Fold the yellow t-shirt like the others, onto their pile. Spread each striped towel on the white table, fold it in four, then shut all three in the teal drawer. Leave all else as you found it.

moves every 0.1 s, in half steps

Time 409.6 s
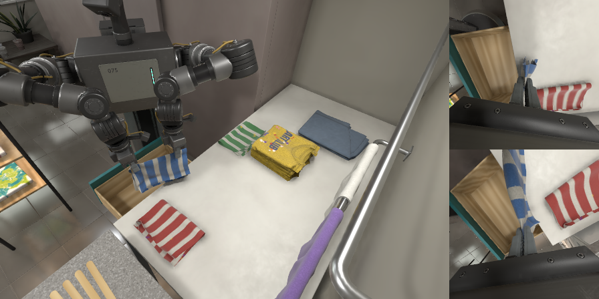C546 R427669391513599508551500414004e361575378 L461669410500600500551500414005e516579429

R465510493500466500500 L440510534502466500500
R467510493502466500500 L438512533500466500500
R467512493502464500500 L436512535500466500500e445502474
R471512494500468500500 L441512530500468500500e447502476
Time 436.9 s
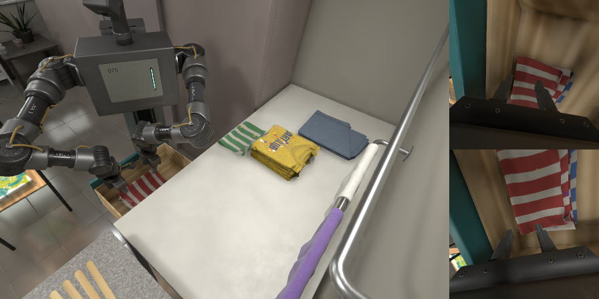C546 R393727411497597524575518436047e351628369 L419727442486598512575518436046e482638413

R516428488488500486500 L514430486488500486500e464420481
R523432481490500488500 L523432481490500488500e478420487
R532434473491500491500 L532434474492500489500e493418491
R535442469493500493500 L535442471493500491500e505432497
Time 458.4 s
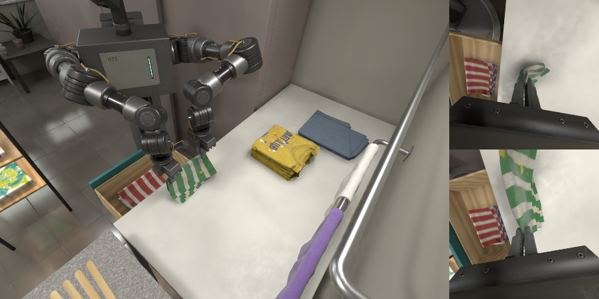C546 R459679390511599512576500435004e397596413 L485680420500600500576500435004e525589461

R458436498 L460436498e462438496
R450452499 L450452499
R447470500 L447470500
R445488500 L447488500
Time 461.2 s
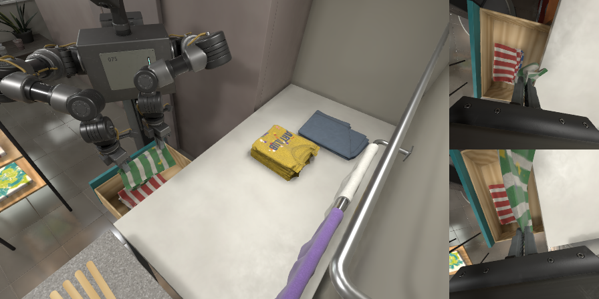C546 R418671392511599512576500435004e352585397 L444671422500600500576500435004e496580446

hold
hold
hold
hold
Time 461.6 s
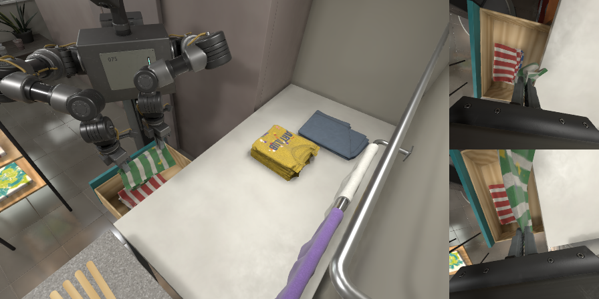C546 R418671392511599512576500435004e352585397 L444671422500600500576500435004e496580446

hold
hold
hold
hold
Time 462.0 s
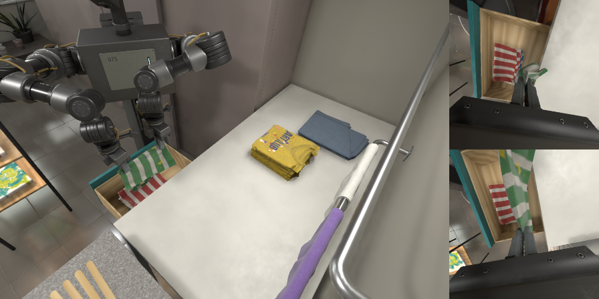C546 R418671392511599512576500435004e352585397 L444671422500600500576500435004e496580446

hold
hold
R495510505 L497510504
R491524509 L493524507
R488542510 L488542512
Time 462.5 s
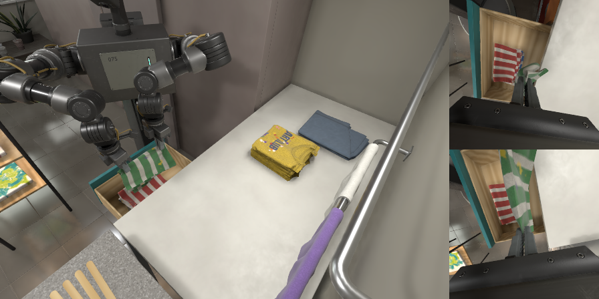C546 R417673393510599512576500435004e352586397 L443673423500600500576500435004e496582446

R488554510 L488554512
R491560509 L491560509
R495562505 L495562505
R500562500 L500562500
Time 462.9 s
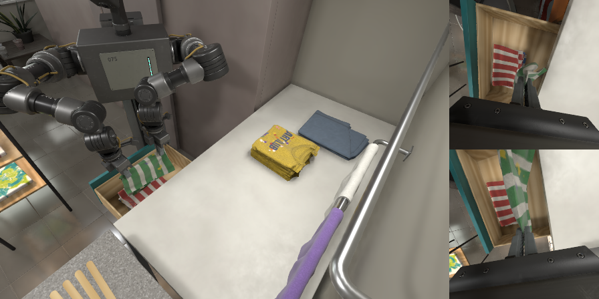C546 R416684395510599512576500435004e351593395 L441684424500600500576500435004e494590442

R505564497 L504564499e498542488
R507562495 L507562495
R507562493 L509562495
R507564493 L509562493
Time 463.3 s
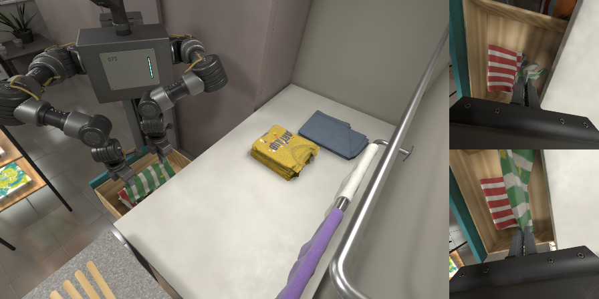C546 R417696394510599512576500435004e354602393 L442697424500600500576500435004e494599440

R509562491 L511562492
R507562493 L509564495
R502560498 L502562498
R491558509 L491558509
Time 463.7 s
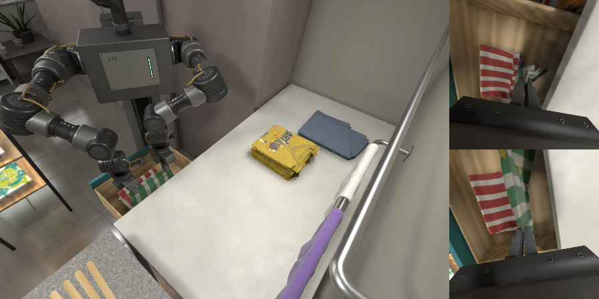C546 R418708393510599512576500435004e357611393 L444709422500600500576500435004e494609438

R479554517 L479552517e481538491
R468546526 L470546528e473536490
R461540533 L463540533e465532489
R458536536 L458536536
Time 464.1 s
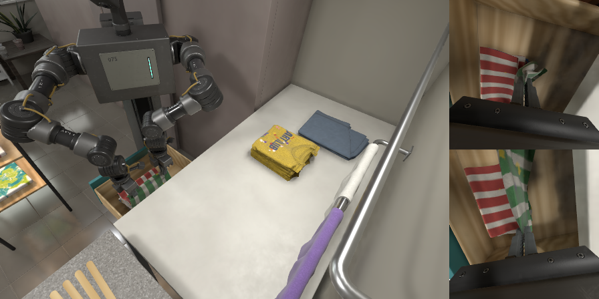C546 R413718397511599512576500435004e353617392 L439718427500600500576500435004e489616437

R458536536500500502500 L460536537
R458534536502500502500 L458534538502500502500
R458532536504500503500 L460532538
R456530538503500505500 L458530538503500505500
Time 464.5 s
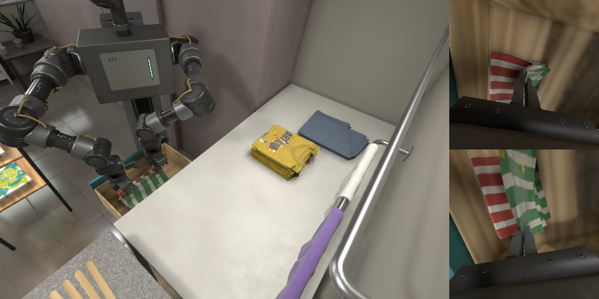C546 R405725404509599513576501435004e347622392 L430725434499600501576501435004e482623435

R458528538503500505500 L458528538503500505500
R463522533503500505500 L463522533503500505500
R472516524 L472516524504500503500
R484508514502500502500 L486508514
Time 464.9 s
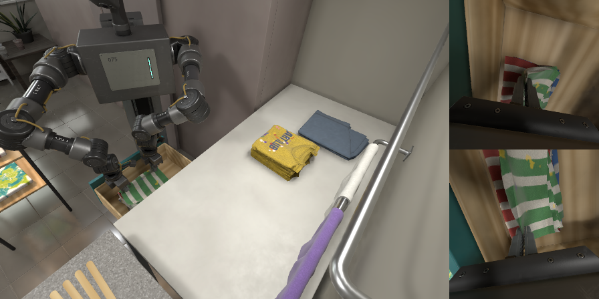C546 R398729410507599515576504435004e343626392 L423730440497600503576504435004e478629435

L495502505
hold
hold
hold
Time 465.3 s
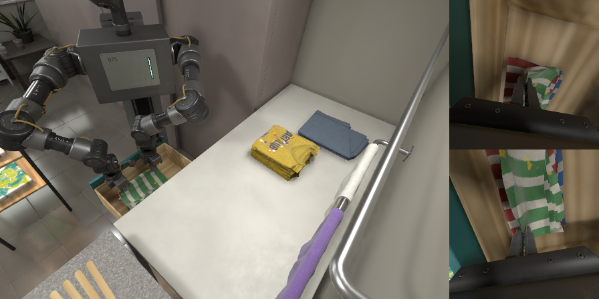C546 R397730411507599515576505435004e343626392 L422730441496600503576505435004e477629435

hold
hold
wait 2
R498506502502500502500 L500506502502500502500
R497514504504500503500 L497514504503500505500
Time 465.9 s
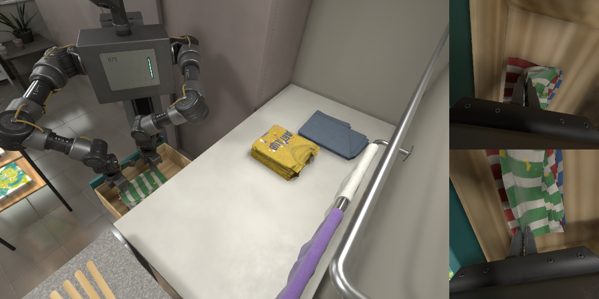C546 R397730411506599515576505435004e343626392 L422730441496600504576505435004e477630435

R495518503505500505500 L497518504505500507500
R496516501505500507510 L495516503505500507510
R495510503507500509500 L495512505505500507500e512508504
R495506505507500509527 L493506507507500507524
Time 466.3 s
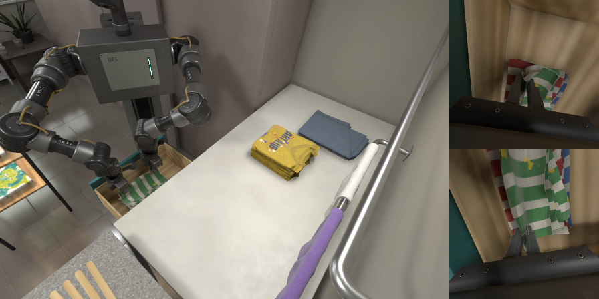C546 R396733411502598519575511435015e345628392 L422734441492599507575511435014e480633436

R493504509509500509500 L493504507509500509500
R491504509509500509517 L491502509508500511518
R491502509509500509500 L491502507508500511500
R491500507507500509500 L491500507507500509500
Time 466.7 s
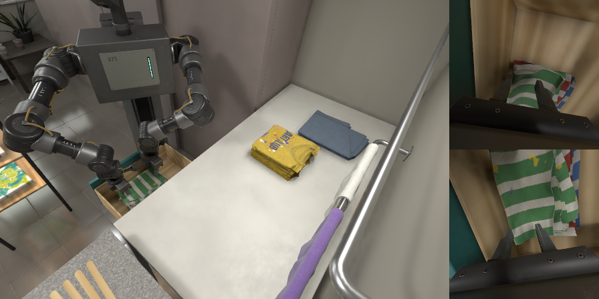C546 R394734413496597524574519436045e349629393 L420734443485598513574519436046e483635437

R493498507505500507500 L493498505505500507500
R495496503503500505500 L497496504503500505500
R498488502 L500488502504500503500
R500480500 L500480502
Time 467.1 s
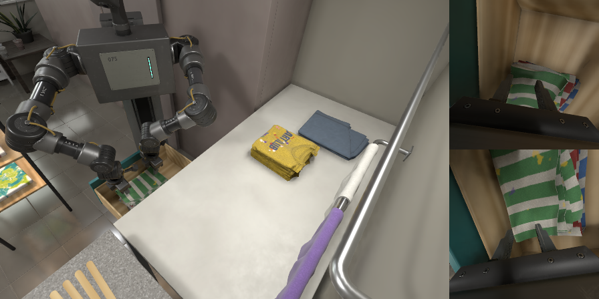C546 R393733414493596527574523437045e350628393 L419733444482597516574524437046e485635438

R502472500498500498500 L500472500498500498500
R502464498495500495503 L500464498493500493500
R502450498491500491500 L500450498490500488500
R505438497490500486500 L503438496488500486503e474434486
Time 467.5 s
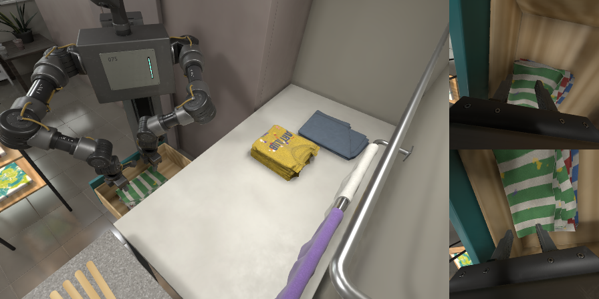C546 R394726413496597524574519436048e347623392 L419726443485598512574519436046e483629436

R507430495488500486500 L507430495490500486500
R509428491490500486500 L509430491490500488500
R516430486492500489500 L516430486492500489500
R521434483491500491500 L521434483492500489500
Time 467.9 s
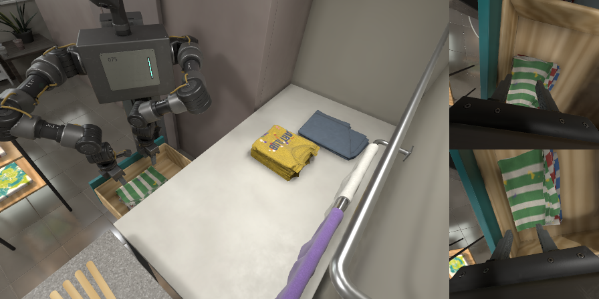C546 R395712412505598517575508435048e340614391 L421713442494600505576508435049e480616435

R521446483493500493500 L521446483493500491500
R516458486495500493500 L516460486495500493500
R509478491 L511478492
hold
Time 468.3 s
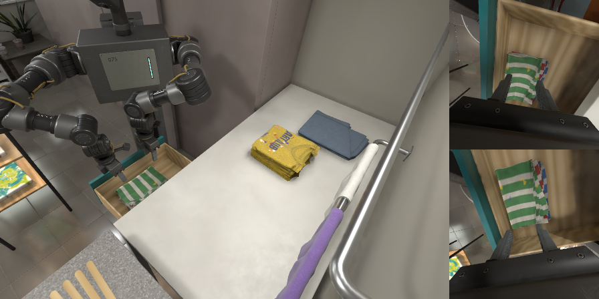C546 R399704409509599513576502435048e338608392 L425704439499600501576502435049e480607435

R500500500
hold
hold
R504508499498500502500 L510486501498502500500
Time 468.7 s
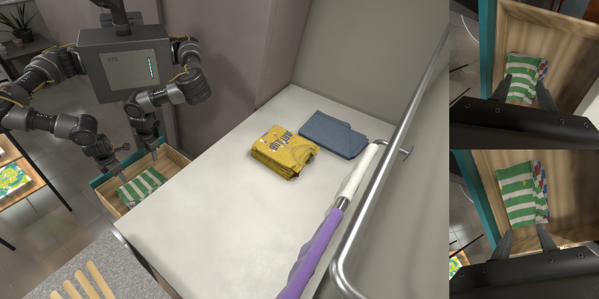C546 R399704409509599513576502435048e338608392 L425704439499600502576502435049e480607435

R509518495496500501500 L522472501498504500500
R515530492495500503500 L540454502498506500500
R520536489493500505496 L554444502500508498500e548444519
R520540489493500505500 L563442501500510498500
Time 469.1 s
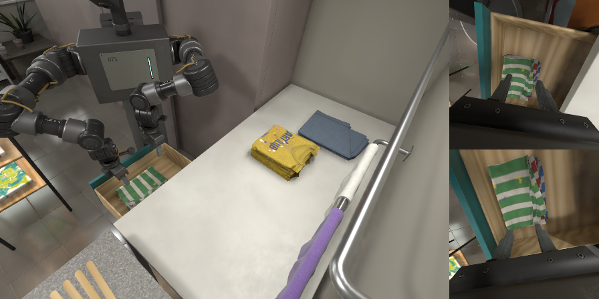C546 R402710407507599510576501435044e343611392 L433695439499600500573501432049e486600437

R515540492493500505500 L565446500500510498500
R511536494493500503500 L567456500500512500500
R509534495493498503500 L569462498498516500500
R509532495e524514502 L573468499500518500500
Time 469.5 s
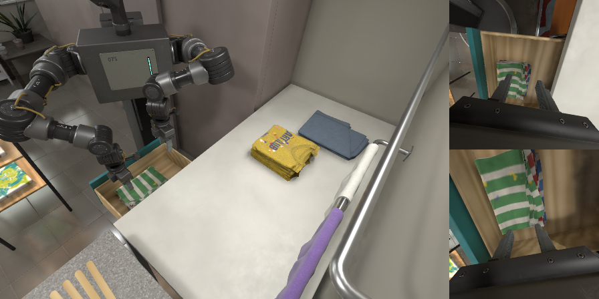C546 R404717406504600506576501435044e349616392 L446687439499600500566500425049e499592444

R509534497495500503497 L575470497500520498500
R507532495 L575472497500520498500
R507530497496500501500 L578474495500520500500
R505528497 L580474494500520500500e567478552
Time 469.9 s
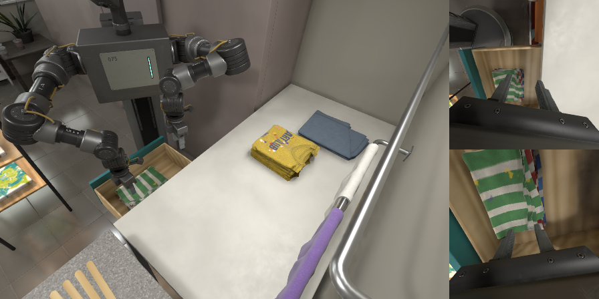C546 R405723405503600504576500435041e354619392 L461681439500600500556500417049e513588452

R504528499498500502500 L582478494500520500500e561482554
R504526499497500504500 L584480494500520498500e562482556
R502524498495500503500 L584482492500520500500
R502524498 L588486491500520500500
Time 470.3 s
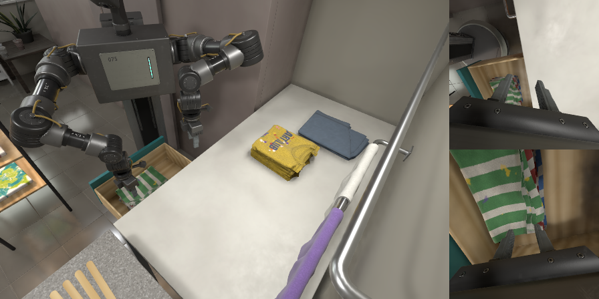C546 R406728405501600502576500435041e357623393 L477677437499600500543500410049e525585463

R500524498496500501500 L588490491500520498500
R502518498 L574494493500518498500
R500512500 L555496494500514498500
R500506500 L531498497
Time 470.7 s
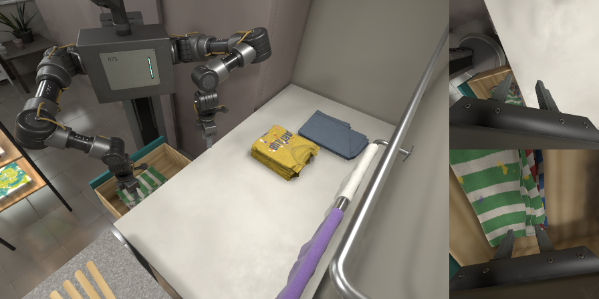C546 R406732405500600500576500435041e358626394 L491676436500600500533500406049e534585472

hold
hold
hold
hold
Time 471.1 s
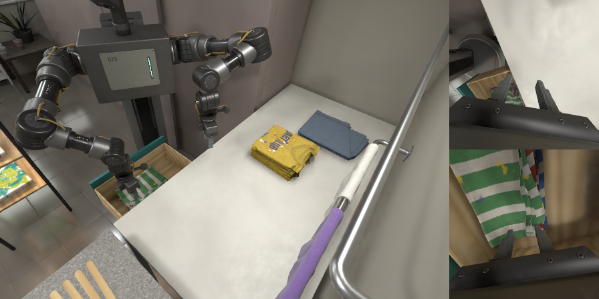C546 R406732405500600500576500435041e358626394 L491676436500600500533500406049e534585473

R497504495
R493510491
R490518488
R490522488
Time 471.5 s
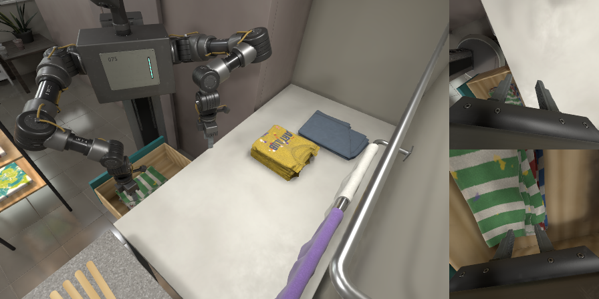C546 R405734403500600500576500435041e357627394 L491676436500600500533500406049e534585473

R491526491
R495528495
R498530498
R500530498
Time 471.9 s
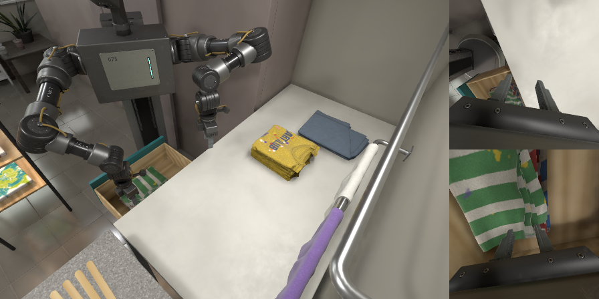C546 R404740402500600500576500435041e357631394 L491676436500600500533500406049e534585473

R500526500
R500520500
R500510500
hold
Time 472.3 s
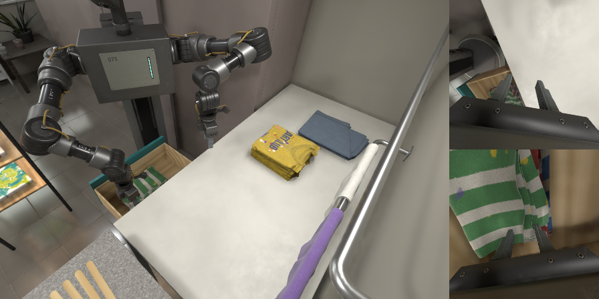C546 R404743402500600500576500435041e358634395 L491676436500600500533500406049e534585473

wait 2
R498500502500500500493
R496500501500500500490
R495500503
R495500503500500500490
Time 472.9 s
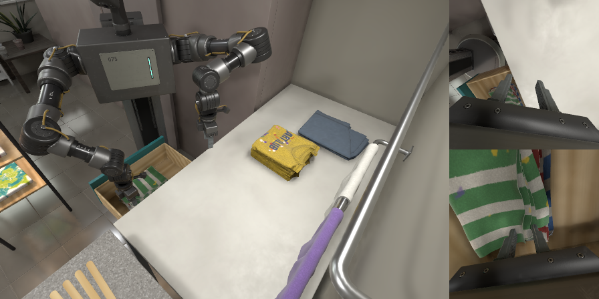C546 R404743402501600500576500435032e357634395 L491676436500600500533500406049e534585473

R495500505
R495500505500500500493
hold
R497500504500500500495
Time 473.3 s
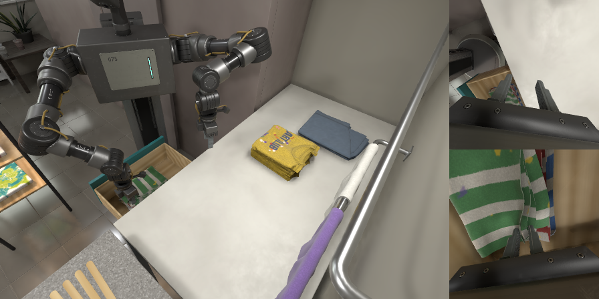C546 R403743403501600500576500435018e356634395 L491676436500600500533500406049e534585473

R495500503
R495500503500500502493
R493500505500500502493
R495500505500500500500
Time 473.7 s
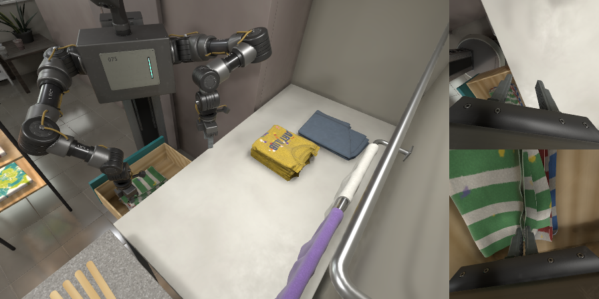C546 R402743404500600500576500435006e356634395 L491676436500600500533500406049e534585473

R495500503
hold
R498500502500500500490
hold
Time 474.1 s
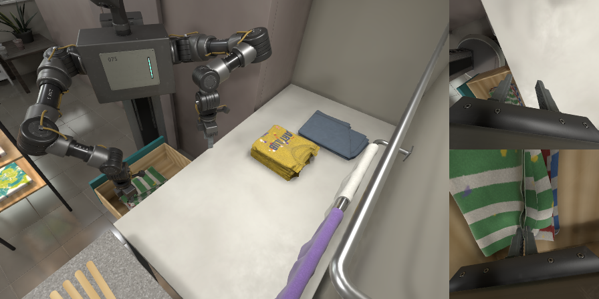C546 R402743404500600500576500435005e355634394 L491676436500600500533500406049e534585473

hold
R500500500
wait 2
R502492498
R505484497
R505480495
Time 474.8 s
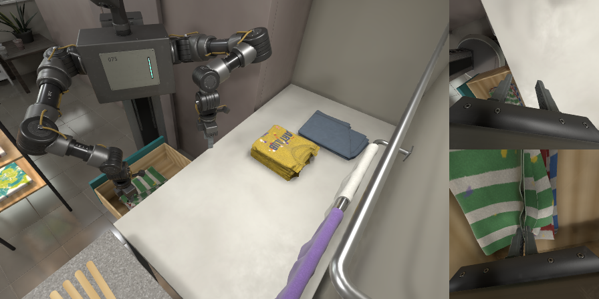C546 R402742404500600500576500435005e355633394 L491676436500600500533500406049e534585473

R505480495
hold
hold
hold
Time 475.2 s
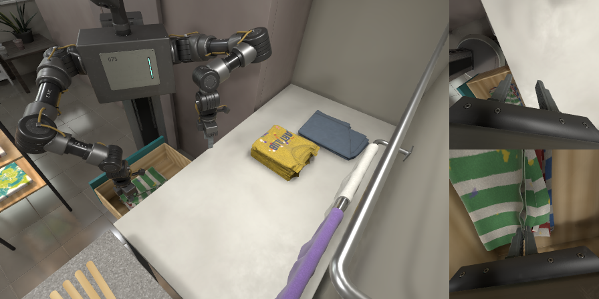C546 R403739403500600500576500435005e356631394 L491676436500600500533500406049e534585473

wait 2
R502498498
R507496495
R512494490
R514494488
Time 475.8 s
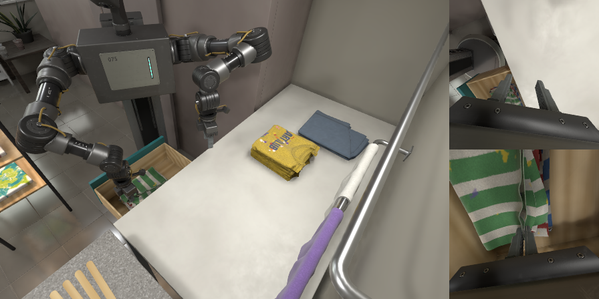C546 R404739402500600500576500435005e356631394 L491676436500600500533500406049e534585473

R516496486
R518498487
R518500487
R516500486
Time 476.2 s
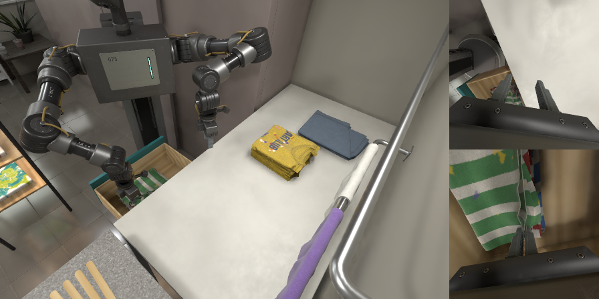C546 R407738400500600500576500435005e359631395 L491676436500600500533500406049e534585473

R514502490
R511502492
hold
hold
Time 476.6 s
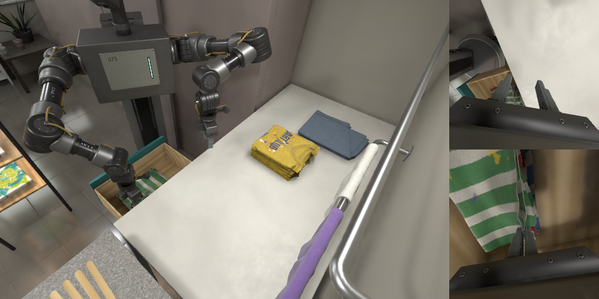C546 R409739398500600500576500435005e361631395 L491676436500600500533500406049e534585473

hold
hold
R500506498498500498500
R502512498
R502514498496500497500
